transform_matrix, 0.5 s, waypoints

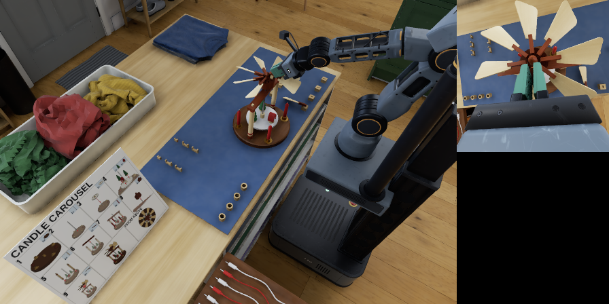R 413 48 329, 71 1 -70, 0 -100 -2, 7. Base. Camera 66 910 1083, 32 -50 -81, -84 -54 0
matrix: 0.705 -0.004 0.709 0.413 -0.015 -1.000 0.009 0.048 0.709 -0.017 -0.705 0.329; gripper: 0.007
base: 0.000 0.000 0.000

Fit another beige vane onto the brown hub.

matrix: 0.724 -0.005 0.690 0.410 -0.019 -1.000 0.013 0.048 0.690 -0.022 -0.723 0.321; gripper: 0.000
